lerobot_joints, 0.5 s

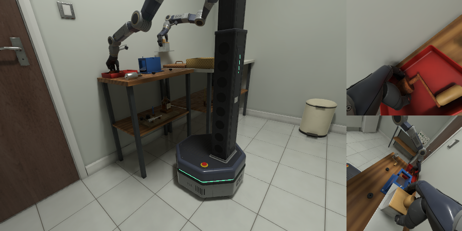R joints 30 68 -63 46 92 -87 -81, 589 -187 1018, 0 0 -100, 0 100 0, 50, tips 15 12 124, 24 77 125, 6 78 125, -10 43 56, -22 42 50. L joints 12 53 -17 19 18 -44 -8, 674 274 825, -16 0 -99, -99 0 16, 38, tips 15 -25 124, 24 -78 125, 6 -79 125, -10 -43 56, -22 -42 51. Torso joints 702. Base. Camera -515 916 950, 64 -67 -37, -74 -67 -6
{"right_j1.pos": 30.5, "right_j2.pos": 68.0, "right_j3.pos": -62.6, "right_j4.pos": 46.3, "right_j5.pos": 91.8, "right_j6.pos": -86.6, "right_j7.pos": -80.9, "right_grip.pos": 52, "right_thumb_x.pos": 15.2, "right_thumb_y.pos": 12.3, "right_thumb_z.pos": 124.4, "right_index_x.pos": 23.9, "right_index_y.pos": 77.4, "right_index_z.pos": 125.1, "right_middle_x.pos": 6.2, "right_middle_y.pos": 77.6, "right_middle_z.pos": 125.1, "right_ring_x.pos": -10.0, "right_ring_y.pos": 43.1, "right_ring_z.pos": 55.5, "right_little_x.pos": -22.0, "right_little_y.pos": 41.9, "right_little_z.pos": 50.5, "left_j1.pos": 12.0, "left_j2.pos": 53.0, "left_j3.pos": -17.3, "left_j4.pos": 19.4, "left_j5.pos": 18.1, "left_j6.pos": -44.0, "left_j7.pos": -7.9, "left_grip.pos": 40, "left_thumb_x.pos": 14.7, "left_thumb_y.pos": -25.4, "left_thumb_z.pos": 123.7, "left_index_x.pos": 24.3, "left_index_y.pos": -78.3, "left_index_z.pos": 125.1, "left_middle_x.pos": 6.5, "left_middle_y.pos": -78.5, "left_middle_z.pos": 125.4, "left_ring_x.pos": -10.1, "left_ring_y.pos": -43.1, "left_ring_z.pos": 55.8, "left_little_x.pos": -22.1, "left_little_y.pos": -42.2, "left_little_z.pos": 50.8, "t1.pos": 701.8, "forward.pos": 0.0, "left.pos": 0.0, "turn_left.pos": 0.0}

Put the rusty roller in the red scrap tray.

{"right_j1.pos": 30.5, "right_j2.pos": 68.1, "right_j3.pos": -62.5, "right_j4.pos": 46.4, "right_j5.pos": 91.9, "right_j6.pos": -86.6, "right_j7.pos": -80.8, "right_grip.pos": 37, "right_thumb_x.pos": 17.2, "right_thumb_y.pos": 42.6, "right_thumb_z.pos": 118.2, "right_index_x.pos": 22.0, "right_index_y.pos": 62.2, "right_index_z.pos": 122.4, "right_middle_x.pos": 5.3, "right_middle_y.pos": 63.5, "right_middle_z.pos": 121.9, "right_ring_x.pos": -10.1, "right_ring_y.pos": 43.4, "right_ring_z.pos": 55.4, "right_little_x.pos": -21.3, "right_little_y.pos": 41.1, "right_little_z.pos": 50.9, "left_j1.pos": 12.0, "left_j2.pos": 52.9, "left_j3.pos": -17.3, "left_j4.pos": 19.5, "left_j5.pos": 18.1, "left_j6.pos": -44.0, "left_j7.pos": -7.8, "left_grip.pos": 57, "left_thumb_x.pos": 14.6, "left_thumb_y.pos": -13.7, "left_thumb_z.pos": 123.8, "left_index_x.pos": 24.3, "left_index_y.pos": -82.0, "left_index_z.pos": 125.2, "left_middle_x.pos": 6.5, "left_middle_y.pos": -82.3, "left_middle_z.pos": 125.4, "left_ring_x.pos": -10.1, "left_ring_y.pos": -42.1, "left_ring_z.pos": 58.8, "left_little_x.pos": -21.1, "left_little_y.pos": -39.2, "left_little_z.pos": 54.8, "t1.pos": 701.8, "forward.pos": 0.0, "left.pos": 0.0, "turn_left.pos": 0.0}
